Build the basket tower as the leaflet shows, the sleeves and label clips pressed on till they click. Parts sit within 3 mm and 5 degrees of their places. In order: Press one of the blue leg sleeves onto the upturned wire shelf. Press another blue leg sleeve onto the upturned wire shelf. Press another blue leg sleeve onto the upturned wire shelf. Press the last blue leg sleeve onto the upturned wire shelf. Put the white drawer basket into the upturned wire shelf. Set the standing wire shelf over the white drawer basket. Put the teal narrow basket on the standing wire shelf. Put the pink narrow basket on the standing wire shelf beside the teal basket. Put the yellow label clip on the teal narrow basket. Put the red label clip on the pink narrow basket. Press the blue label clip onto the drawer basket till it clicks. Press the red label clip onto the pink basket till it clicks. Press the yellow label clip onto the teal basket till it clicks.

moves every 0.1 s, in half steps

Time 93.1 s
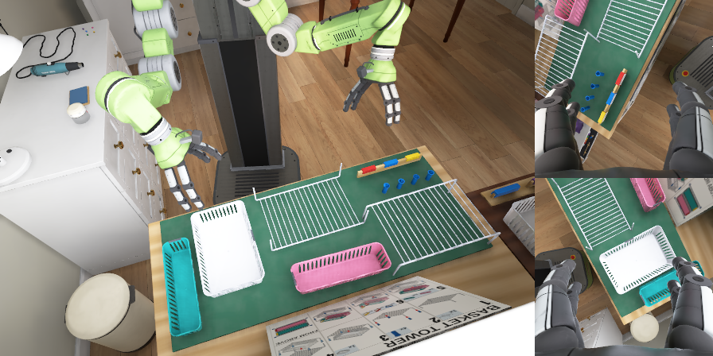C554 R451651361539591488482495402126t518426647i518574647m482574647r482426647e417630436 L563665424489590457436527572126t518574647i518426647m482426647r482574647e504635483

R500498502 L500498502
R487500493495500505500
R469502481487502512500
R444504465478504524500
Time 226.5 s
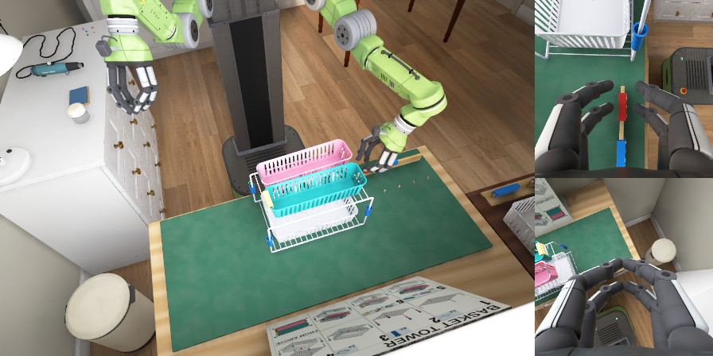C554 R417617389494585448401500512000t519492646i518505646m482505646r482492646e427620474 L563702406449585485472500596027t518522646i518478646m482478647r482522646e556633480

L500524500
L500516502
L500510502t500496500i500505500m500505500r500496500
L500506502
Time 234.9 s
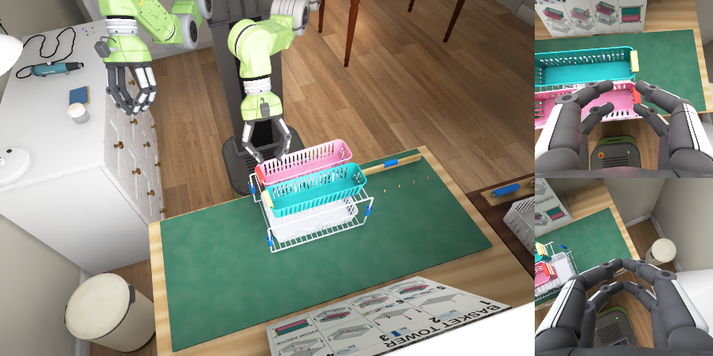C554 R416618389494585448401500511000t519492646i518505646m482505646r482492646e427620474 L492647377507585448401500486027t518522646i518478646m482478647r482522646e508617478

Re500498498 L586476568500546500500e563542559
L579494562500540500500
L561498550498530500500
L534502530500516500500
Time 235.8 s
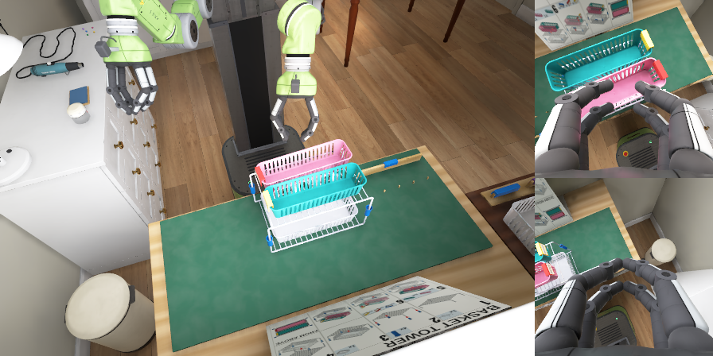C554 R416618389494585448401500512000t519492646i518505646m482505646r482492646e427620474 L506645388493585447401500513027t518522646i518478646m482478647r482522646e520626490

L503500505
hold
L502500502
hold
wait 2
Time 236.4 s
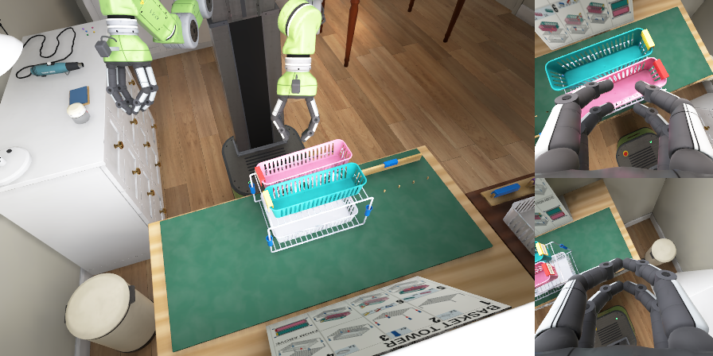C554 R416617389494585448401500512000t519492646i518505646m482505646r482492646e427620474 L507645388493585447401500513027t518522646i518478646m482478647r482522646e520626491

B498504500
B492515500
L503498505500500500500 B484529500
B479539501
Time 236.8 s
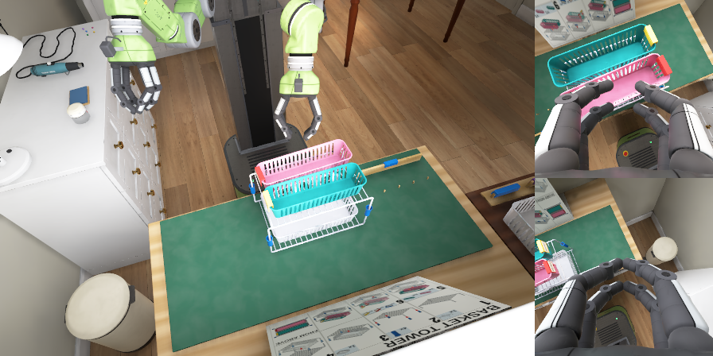C554 R419619392494585448401500512000t519492646i518505646m482505646r482492646e432620479 L510646391494585448401500513027t518522646i518478646m482478647r482522646e525626495

B478541501
B482534501
B489520500
hold
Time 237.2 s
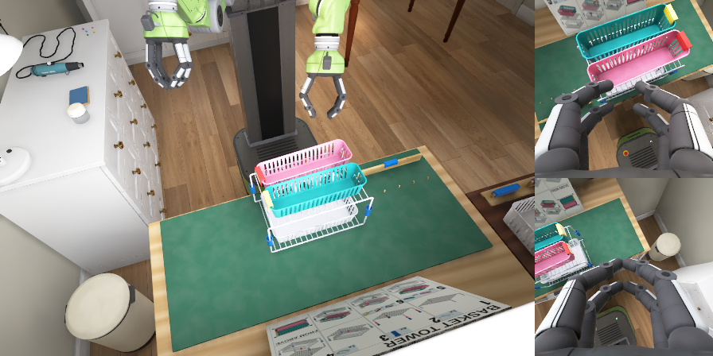C554 R435616407493584447401499511000t519492646i518505646m482505646r482492646e443620490 L525644406492584447401499513027t518522646i518478646m482478647r482522646e536626506

hold
hold
hold
hold
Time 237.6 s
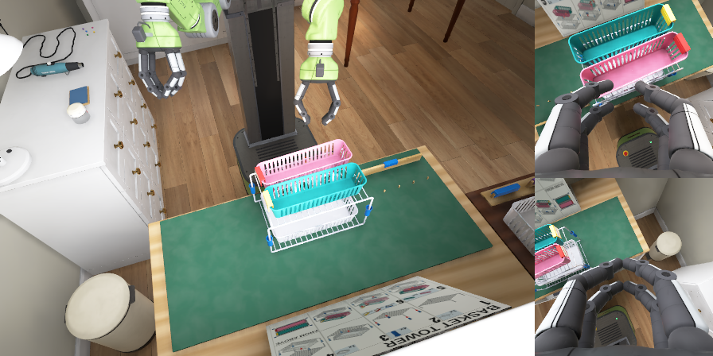C554 R430619403494585448401500511000t519492646i518505646m482505646r482492646e442620489 L521646402494585448401500513027t518522646i518478646m482478647r482522646e535626506

hold
hold
hold
hold
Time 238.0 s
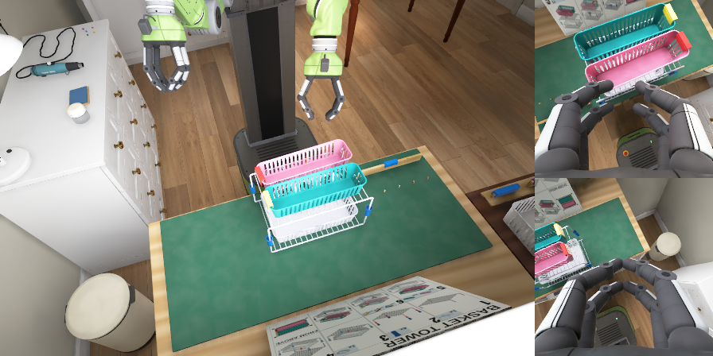C554 R433617405494585447401500511000t519492646i518505646m482505646r482492646e443620490 L523645405493585447401500513027t518522646i518478646m482478647r482522646e536626506

hold
L527518510498496500500t500504500i500496500m500496499r500504500
L561536521496490499500t500510500i500490500m500491499r500509500
L588548529494486499500m500491500
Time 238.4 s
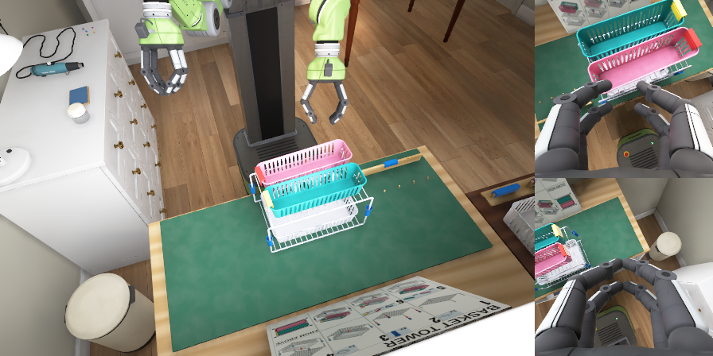C554 R432618404494585448401500511000t519492646i518505646m482505646r482492646e443620490 L528649405495584446400500509035t518526646i518474646m482475646r482526646e537629509

L600546530492484498500
L606540529492484498500
L609530528492484498500
L606530529492484498500
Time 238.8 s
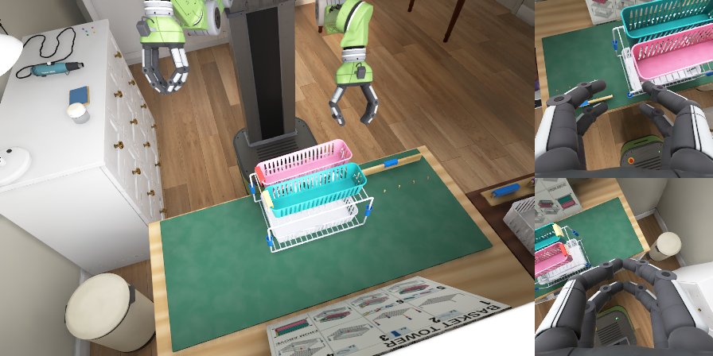C554 R432617404494585448401500511000t519492646i518505646m482505646r482492646e443620490 L550658411502581442400501498047t518532646i518468646m482469647r482531646e543635519

L602540528490484498500
Ri500496498 L589564525490482498500
L573586522490482498500
L555600518490484498500
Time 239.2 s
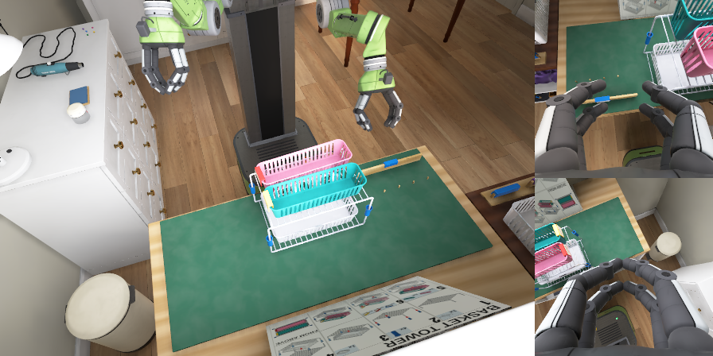C554 R432617405494585447401500511000t519492646i518505646m482505646r482492646e443620490 L569670415510577437401501486047t518532646i518468646m482469647r482531646e545642527

L546606514490486498500
L542610513490486498500
L540606513490486498500
L534588513490488498500
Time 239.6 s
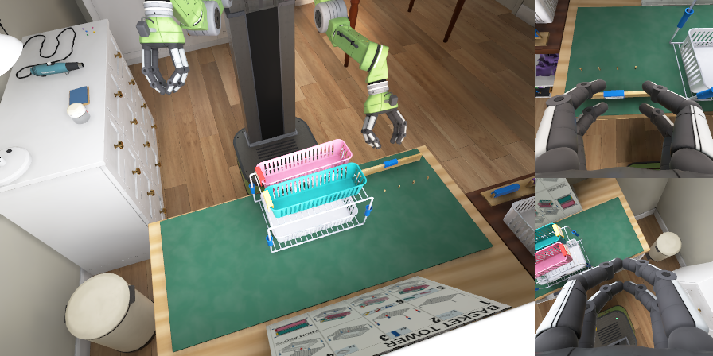C554 R432617404494585448401500511000t519492646i518505646m482505646r482492646e443620490 L578692418517573434403501476047t518532646i518468646m482469647r482531646e545649533

L525566509492490500500
L513538505
hold
L500500502
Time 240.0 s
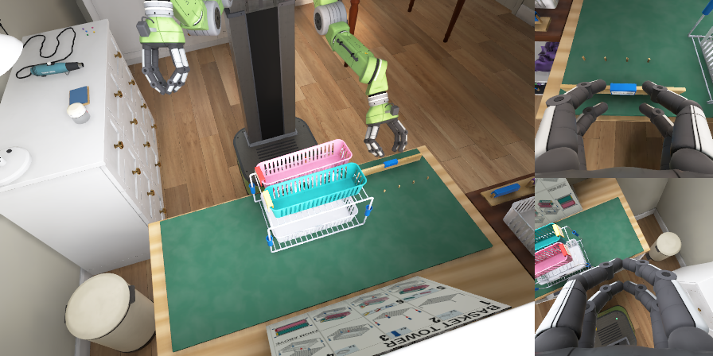C554 R432617404494585447401500511000t519492646i518505646m482505646r482492646e443620490 L582701419520571432404500472047t518532646i518468646m482469647r482531646e545651534

hold
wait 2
L498498500
hold
L498498502
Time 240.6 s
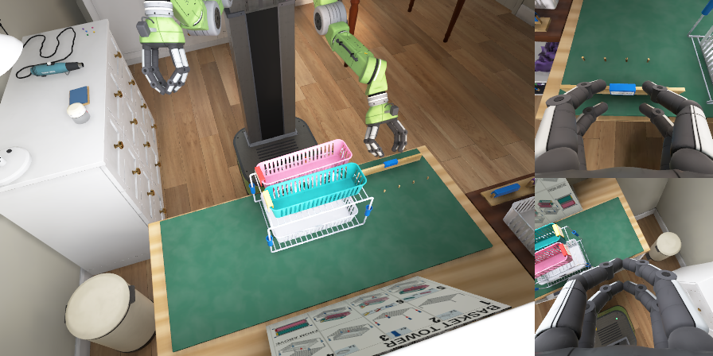C554 R432617404494585448401500511000t519492646i518505646m482505646r482492646e443620490 L582701419520571432404500472047t518532646i518468646m482469647r482531646e545651534

hold
L500498502
hold
L502504498
L505518495
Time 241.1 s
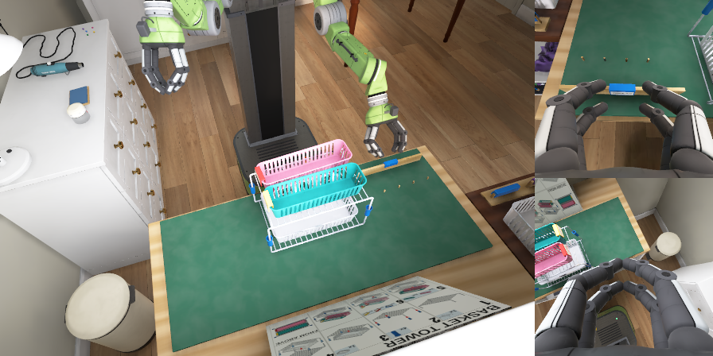C554 R432617404494585447401500511000t519492646i518505646m482505646r482492646e443620490 L582702418520571432404500472047t518532646i518468646m482469647r482531646e545651534

L506528493
L504528493
L502524492t500495500i500505500m500506500r500495500
L501516494t500489500i500511500m500511500r500489500
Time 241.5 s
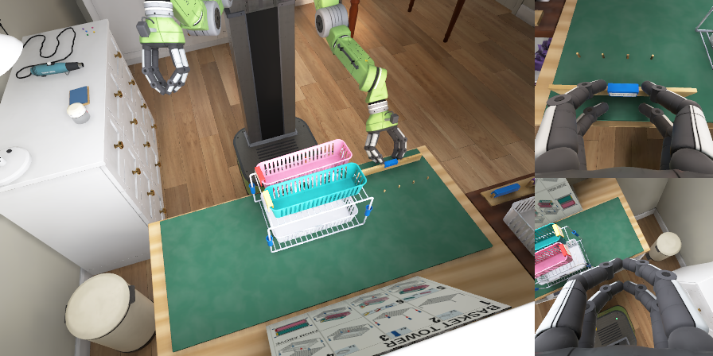C554 R432617404494585448401500511000t519492646i518505646m482505646r482492646e443620490 L583708416520571432404500472042t518529646i518470646m482471647r482529646e546652531

L500510498t500489500i500511500m500512500r500488500
Lt500499500i500501500m500502500r500499500
Lt500490497i500516495m500516495r500485495
Lt500480492i500529488m500529487r500472488
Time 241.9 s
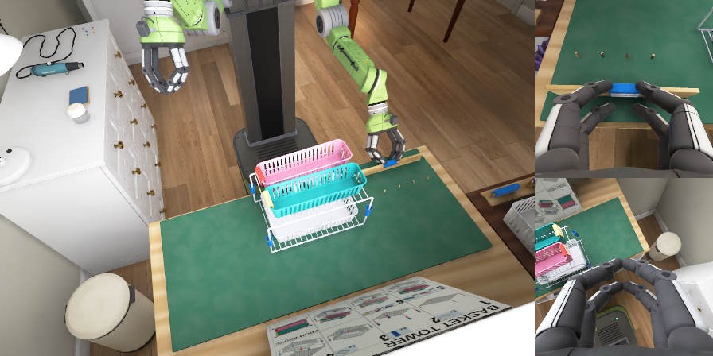C554 R432617405494585447401500511000t519492646i518505646m482505646r482492646e443620490 L583708416520571432404500472029t518522646i518477646m482485644r482516644e546652531

Lt500471486i500540479m500538478r500462479
Ri500497499 Lt500468484i500544475m500529481r500470481
Lm500524484r500475484
Lt500469485i500542477m500523486r500477486
Lt500470486i500541478m500522488r500478488
Lt500471486i500540479m500521488r500479488
Lt500472487i500539479m500520488r500480488
L502492502t500473488i500537481m500518489r500481489
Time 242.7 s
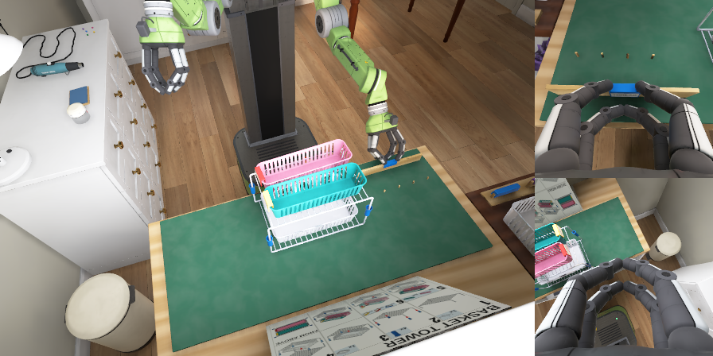C554 R432617404494585448401500511000t519492646i518506646m482505646r482492646e443620490 L583708416520571432404500472028t518522646i518477646m482496641r482506641e546652531

L501474504t500474489i500536482m500517490r500482490
L499458504t500477490i500533485m500514492r500486492
L495452505t500483494i500524491m500506498r500494498
L477456509t500489497i500517495m500499501r500501501
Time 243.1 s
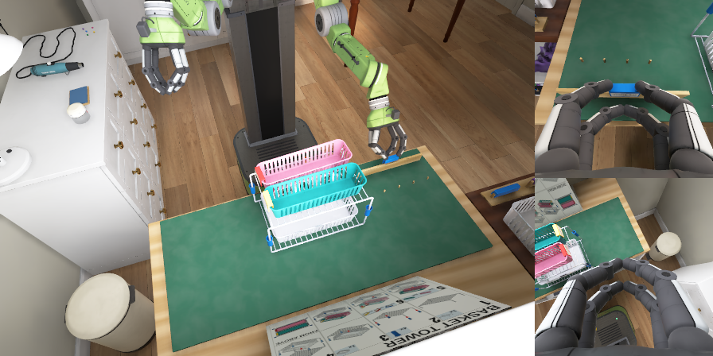C554 R432617404494585448401500511000t519492646i518506646m482505646r482492646e443620490 L582702416520571432404500472028t518522646i518477646m482495641r482506641e546651532

L450462516
Ri500496498 L422466522i500516495
L404468526t500488496i500518494m500502499r500497499e481502541
L397474523t500486495i500520493m500504498r500495498
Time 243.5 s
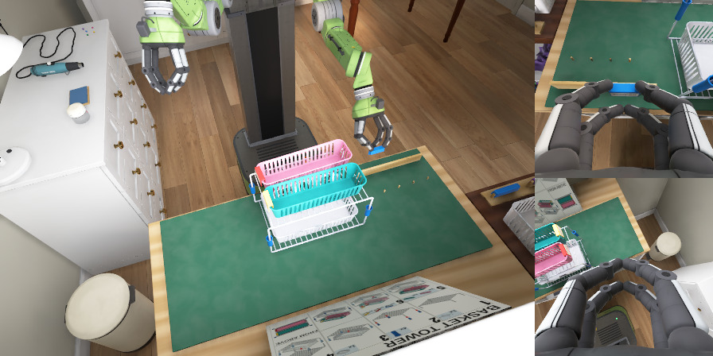C554 R432617404494585448401500511000t519492646i518505646m482505646r482492646e443620489 L568694420520571432404500472028t518522647i518477647m482493642r482507642e542650539

L391480513500500500500t500485495i500522492m500506497r500494497
L390484499t500484494i500524491m500507496r500493496
L390490489t500482493i500525489m500509495r500492495
L393494475t500488496i500517494m500501500r500499500
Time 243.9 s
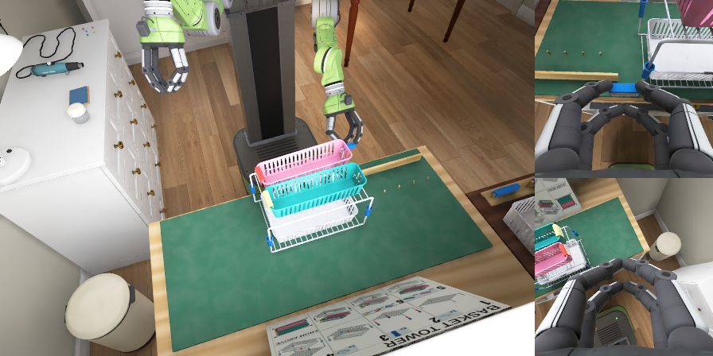C554 R432617405494585448401500511000t519492646i518505646m482505646r482492646e443620489 L545691421520570432404500471028t518522647i518477647m482494641r482506641e540650540

L393500465t500492497i500512496m500496502r500505502
L398500453t500491497i500513495m500497501r500503501
L404498444t500489496i500516494m500501499r500499499
L414498434500500500500t500487496i500519493m500505498r500494498
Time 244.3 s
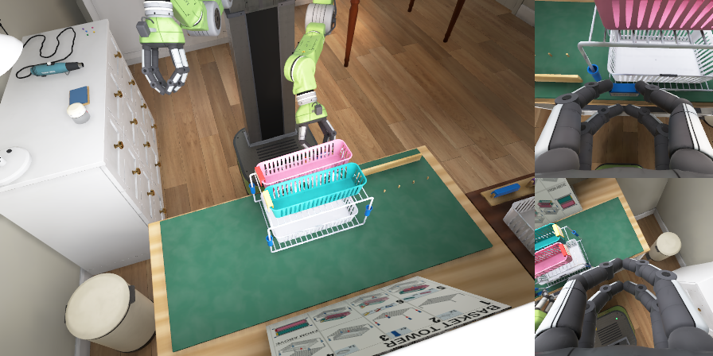C554 R432617404494585448401500511000t519492646i518505646m482505646r482492646e443621489 L524691411521571432404501471028t518522647i518477647m482492642r482509642e535649527

L420498425t500483494i500524491m500509496r500491496
L433504430t500481493i500527489m500511495r500489495
L450514446t500480492i500529488m500512494r500488494
L472518469t500481492i500528488m500510495r500490495
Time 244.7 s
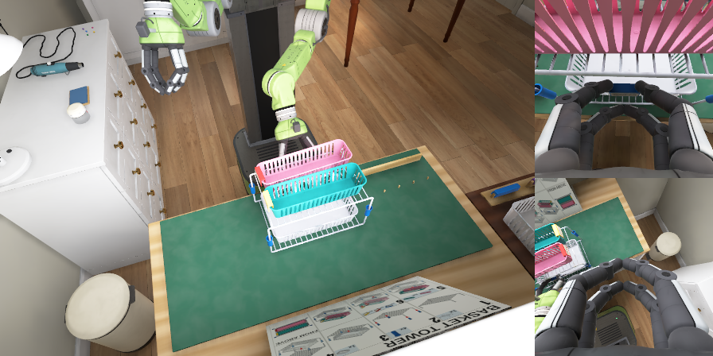C554 R432618404494585448401500511000t519492646i518505646m482505646r482492646e443621489 L509693397521571432404501471028t518522647i518477647m482495641r482506641e526644511

L490510490t500482493i500527489m500509496r500491496
Ri500497499 Lt500485494i500522491m500505498r500495498
Lt500490497i500514495m500497501r500503501
Lt500492498i500512497m500495502r500505502
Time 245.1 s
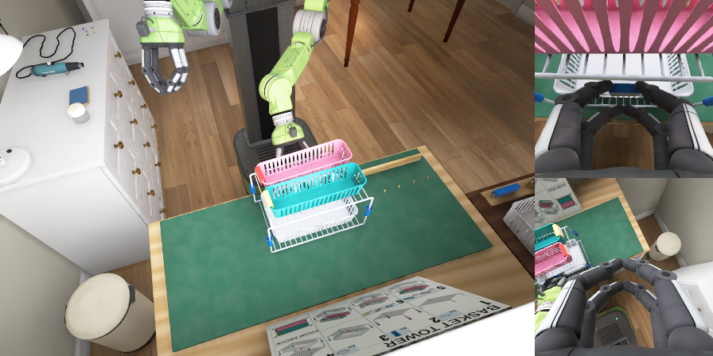C554 R432617405494585447401500511000t519492646i518505646m482505646r482492646e443620489 L508694396521571432404501471028t518522647i518477647m482494642r482507642e525643509

hold
Li500512496
L502500500m500499500
hold
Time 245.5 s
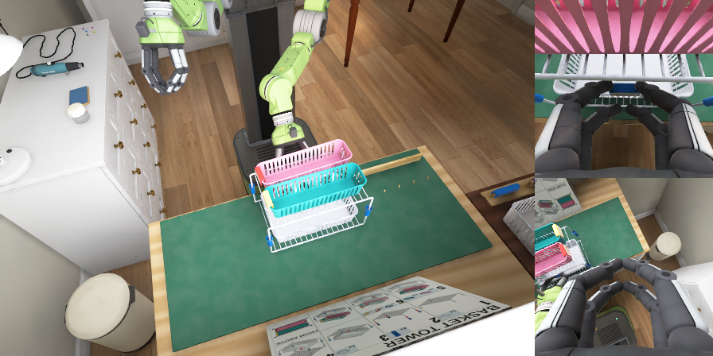C554 R432618404494585448401500511000t519492646i518506646m482505646r482492646e443620489 L508694395521571432404500471028t518522647i518478647m482490643r482511644e525643509

hold
hold
L503498505
L503500505500502500500
L503508505
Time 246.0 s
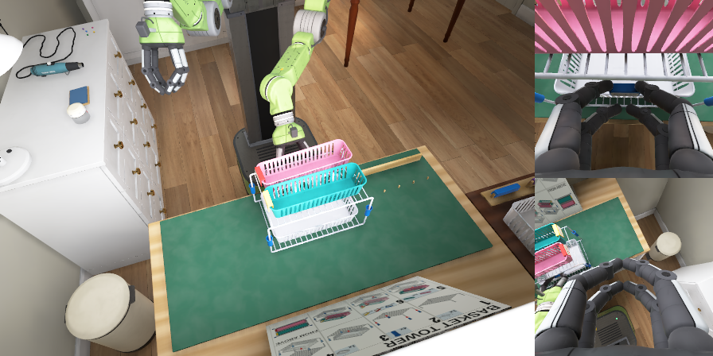C554 R432617404494585448401500511000t519492646i518506646m482505646r482492646e443620489 L508694396520571432404501472028t518522647i518478647m482490643r482511644e525644509

L502516502
Ri500496498 L502522500
L502520500
L502520502
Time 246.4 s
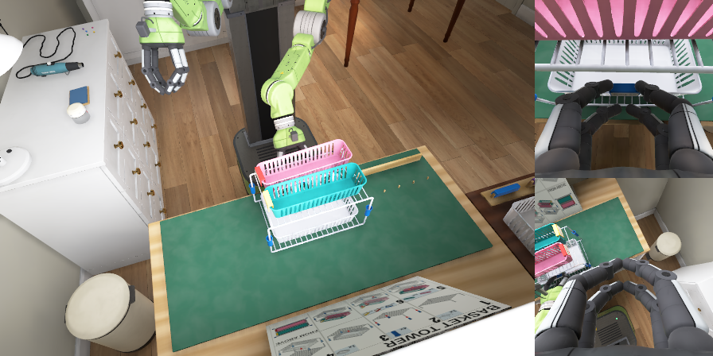C554 R432617404494585448401500511000t519492646i518505646m482505646r482492646e443620489 L508698395520571432404501472028t518522647i518478647m482490643r482511644e525644509

L502522502
L503522503
L505522503t500491497i500513496m500501500r500499500
L505522503t500489496i500516495m500504499r500496498
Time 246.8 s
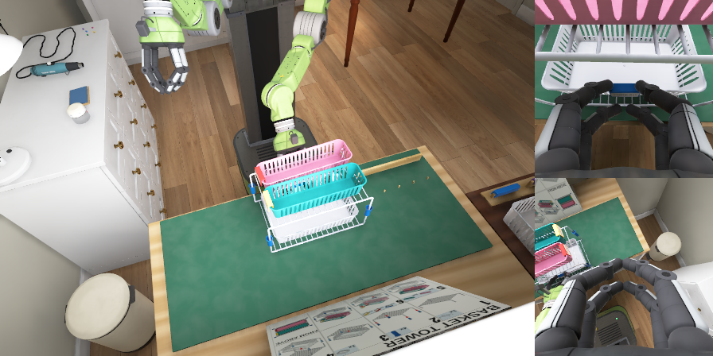C554 R432617405494585447401500511000t519492646i518505646m482505646r482492646e443620489 L508701395520570431404500472028t519522647i518477646m482490643r482511644e525645509

L505520503502500500500t500487495i500519493m500507497r500493497
Lt500485494i500522492m500509496r500491496
Lt500483493i500525490m500509495r500491495
L503516503t500480492i500528488m500512494r500488494
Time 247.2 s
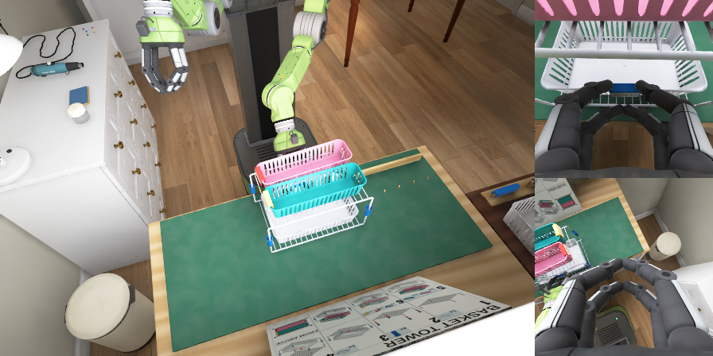C554 R432617405494585447401500511000t519492646i518505646m482505646r482492646e443621489 L509701395520569431404500472028t519522646i518478646m482494641r482506641e525645509

L503506505t500479492i500529488m500512494r500488494
L501498504i500530487m500512494r500488494
L502494502t500484494i500522492m500505498r500495498
L502492502t500496498i500507497m500490503r500510503
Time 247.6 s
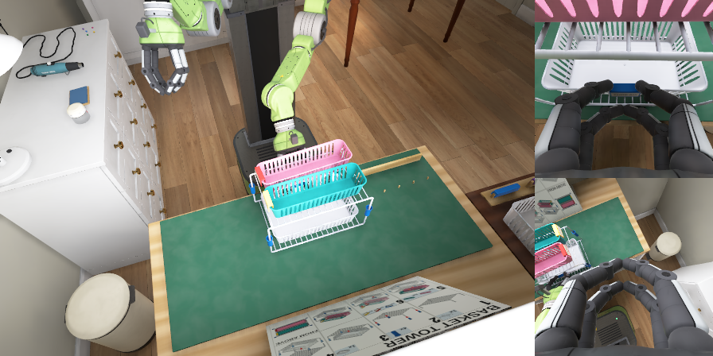C554 R432618404494585448401500511000t519492646i518505646m482505646r482492646e443621489 L509701395520570432404501472028t519522647i518478646m482495641r482506641e525645509

L501492504t500504500i500497500m500480505r500520505
L499492504t500505500i500495500m500480505r500520505
Ri500497499 L499492504t499505501i500494501r500513503
L502492502t500502500i500496501
